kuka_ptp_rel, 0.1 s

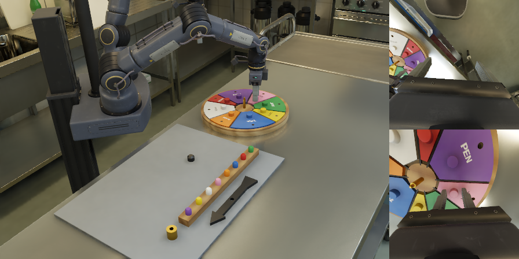R joints 0 58 13 68 -35 63 48, 598 -146 890, 0 0 -100, 38 93 0, 36. L joints -28 19 -5 100 -18 70 30, 413 114 1078, 0 0 -100, 0 100 0, 110. Torso joints 538. Base. Camera 147 -1597 1666, 11 85 -52, 98 -17 -6

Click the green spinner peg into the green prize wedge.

R: PTP_REL {A1 -0.29, A2 -1.06, A3 0.19, A4 -0.06, A5 0.39, A6 1.12, A7 -0.20}
L: PTP_REL {A1 -0.02, A2 -0.05, A3 0.00, A4 0.07, A5 -0.01, A6 -0.03, A7 0.03}
